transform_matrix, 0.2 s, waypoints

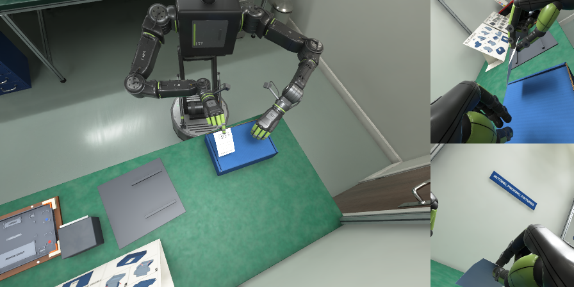R 572 -6 1011, 82 21 -54, 55 0 83, 0, tips 15 42 124, 16 54 125, 6 44 66, -10 42 59, -21 41 53. L 574 149 965, 16 -21 -97, -59 76 -26, 4, tips 15 -37 125, 21 -56 126, 4 -57 126, -13 -57 122, -28 -59 109. Base. Camera 915 -172 1740, -37 16 -92, 16 98 10
right matrix: -0.169 0.552 0.817 0.572 0.979 -0.005 0.206 -0.006 0.117 0.834 -0.539 1.011; gripper: 0.000; thumb: 0.015 0.042 0.124; index: 0.016 0.054 0.125; middle: 0.006 0.044 0.066; ring: -0.010 0.042 0.059; little: -0.021 0.041 0.053
left matrix: -0.789 -0.593 0.162 0.574 -0.615 0.761 -0.206 0.149 -0.001 -0.262 -0.965 0.965; gripper: 0.004; thumb: 0.015 -0.037 0.125; index: 0.021 -0.056 0.126; middle: 0.004 -0.057 0.126; ring: -0.013 -0.057 0.122; little: -0.028 -0.059 0.109
base: 0.000 0.000 0.000

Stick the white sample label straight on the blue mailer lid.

right matrix: -0.162 0.546 0.822 0.562 0.981 -0.004 0.196 0.040 0.110 0.837 -0.535 1.007; thumb: 0.016 0.045 0.123; index: 0.017 0.051 0.124; ring: -0.010 0.041 0.059; little: -0.021 0.041 0.054
left matrix: -0.794 -0.587 0.159 0.596 -0.608 0.766 -0.208 0.156 0.001 -0.262 -0.965 0.955
